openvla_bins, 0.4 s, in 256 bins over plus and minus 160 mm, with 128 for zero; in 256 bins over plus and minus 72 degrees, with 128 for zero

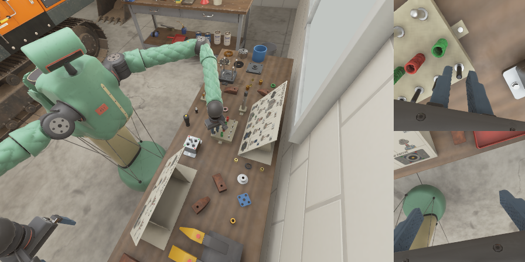R -447 354 562, 8 55 83, -42 77 -47, 110. L 112 0 1092, 8 55 83, -92 37 -16, 22. Base. Camera 984, -8 -55 -83

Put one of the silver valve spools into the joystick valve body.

128 128 128 128 128 128 255 128 130 131 128 128 128 50 128 128 128
